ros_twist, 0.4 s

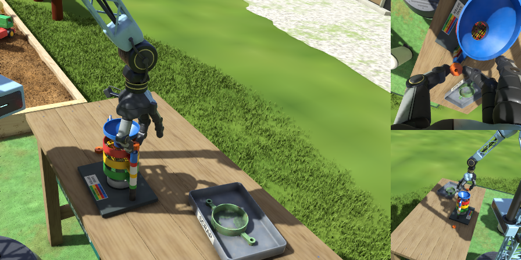R 484 360 999, 0 0 -100, -10 100 0, 23, tips 0 -24 175, 30 97 176, 0 23 178, -30 94 176. Base. Camera 1096 -392 1652, -41 75 -52, 83 54 12

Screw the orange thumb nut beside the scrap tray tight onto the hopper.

twist: {linear: {x: 0.001, y: 0.001, z: -0.014}, angular: {x: 0.00, y: 0.00, z: -0.03}}
gripper: {position: 0.008}
thumb: {thumb_x: 0.000, thumb_y: -0.005, thumb_z: 0.004}
index: {index_x: 0.000, index_y: -0.003, index_z: 0.001}
middle: {middle_x: 0.000, middle_y: 0.010, middle_z: 0.006}
ring: {ring_x: 0.000, ring_y: 0.000, ring_z: 0.000}
cmd_vel: {linear: {x: 0.000, y: 0.000}, angular: {z: 0.000}}
